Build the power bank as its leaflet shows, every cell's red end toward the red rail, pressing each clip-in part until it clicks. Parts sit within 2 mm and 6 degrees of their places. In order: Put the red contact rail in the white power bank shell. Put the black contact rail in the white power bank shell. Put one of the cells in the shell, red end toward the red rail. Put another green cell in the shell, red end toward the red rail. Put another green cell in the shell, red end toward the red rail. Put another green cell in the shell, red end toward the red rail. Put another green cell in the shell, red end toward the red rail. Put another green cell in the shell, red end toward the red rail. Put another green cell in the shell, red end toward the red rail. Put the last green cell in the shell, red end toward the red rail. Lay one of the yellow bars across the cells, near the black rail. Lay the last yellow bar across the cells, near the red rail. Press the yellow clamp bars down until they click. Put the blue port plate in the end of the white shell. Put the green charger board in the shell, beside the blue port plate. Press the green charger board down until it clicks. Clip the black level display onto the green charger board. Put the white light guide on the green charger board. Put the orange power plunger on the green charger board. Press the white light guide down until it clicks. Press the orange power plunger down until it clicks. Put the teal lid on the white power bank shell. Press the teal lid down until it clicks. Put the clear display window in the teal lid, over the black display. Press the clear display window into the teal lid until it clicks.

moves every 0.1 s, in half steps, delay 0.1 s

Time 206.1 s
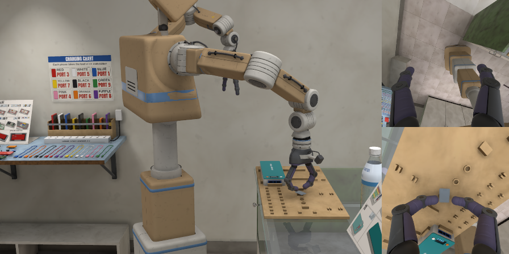C512 R587634621499600500415500448023t500479630i500519630e551530596 L545574797500600500535500406126t500575646i500426647e497483819

R496510500
hold
hold
hold
Rt500505500i500495500
R496496503
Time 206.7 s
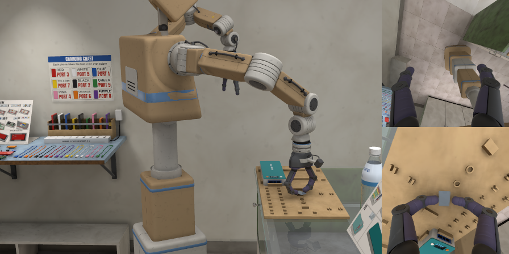C512 R587636621500600500415500448023t500479630i500519630e552532597 L545574797500600500535500406126t500575646i500426647e496483819

Rt500505500i500495500
Rt500498500i500499500
Rt500500498i500496498
Rt500502498i500495497
R497496501i500495498
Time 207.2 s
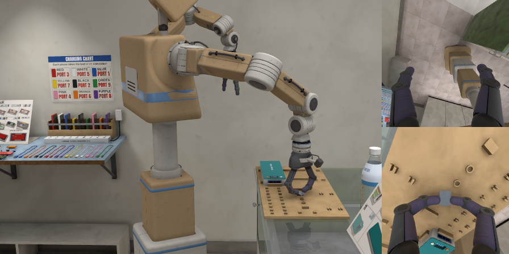C512 R587636621500600500415500448016t500482630i500515630e552532597 L545574797500600500535500406126t500575646i500426647e497483819

Rt500503499
hold
Rt500503499i500496499
hold
Rt500503499
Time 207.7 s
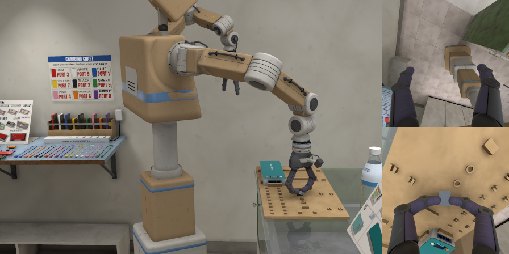C512 R587636621500600500415500448013t500484630i500514630e552532597 L545574797500600500535500406126t500575646i500426647e497483819

hold
Rt500504499i500495498
hold
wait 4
R497496501
hold
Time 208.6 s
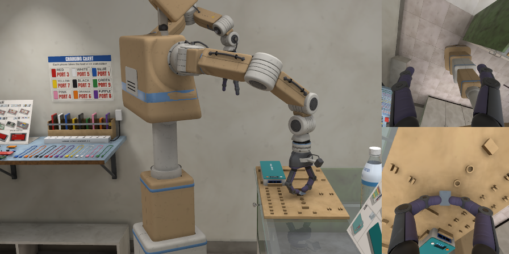C512 R587636621500600500415500448012t500485630i500514631e552532597 L545574797500600500535500406126t500575646i500426647e497483819

hold
R497494501
R497490501
R496488503
hold
hold
